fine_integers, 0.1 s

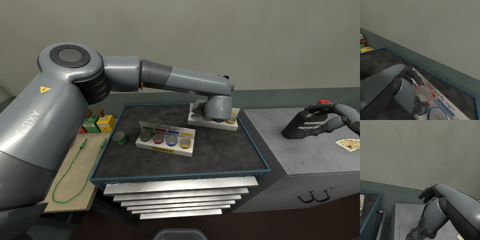R 452 -481 156, 52 18 -84, 80 -45 40, 88, tips 16 -6 123, 28 99 124, 6 99 125, -17 98 121. L 592 -133 97, 50 -48 -72, -60 -79 10, 26, tips 17 -16 124, 26 -71 125, 6 -44 67, -13 -42 59. Camera 133 0 464, 73 0 -69, 0 -100 0
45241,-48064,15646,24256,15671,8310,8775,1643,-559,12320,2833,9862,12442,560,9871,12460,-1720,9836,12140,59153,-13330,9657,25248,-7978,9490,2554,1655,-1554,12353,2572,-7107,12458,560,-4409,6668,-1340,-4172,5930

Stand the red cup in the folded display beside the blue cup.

45242,-48079,15645,24248,15669,8331,8783,1658,-549,12324,2874,9878,12439,560,9919,12454,-1768,9852,12139,59366,-13350,9540,25246,-7978,9488,1009,1755,-2153,12353,2585,-6649,12375,560,-4410,6702,-1338,-4175,5921
